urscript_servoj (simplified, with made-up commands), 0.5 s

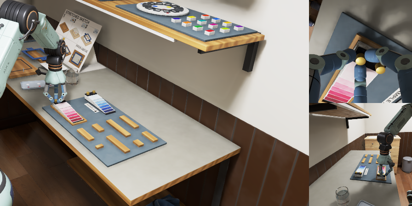R joints -44 31 93 -7 50 41, 371 370 51, 0 0 -100, 99 12 0, 15, tips 0 -16 146, 14 8 145, -13 7 146. Torso joints 274. Base. Camera -144 -1111 833, 53 72 -44, 83 -54 10
servoj([-0.7703, 0.5436, 1.6266, -0.1269, 0.8790, 0.7231])
rq_move(228)
set_thumb([0.000, -0.016, 0.146])
set_index([0.014, 0.008, 0.145])
set_middle([-0.013, 0.007, 0.146])
set_torso([0.274])
set_base([0.000, 0.000, 0.0000])

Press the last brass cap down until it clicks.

servoj([-0.7720, 0.5292, 1.6212, -0.1250, 0.8988, 0.7217])
rq_move(219)
set_thumb([0.000, -0.018, 0.146])
set_index([0.014, 0.009, 0.146])
set_middle([-0.017, 0.009, 0.146])
set_base([0.000, 0.000, 0.0001])
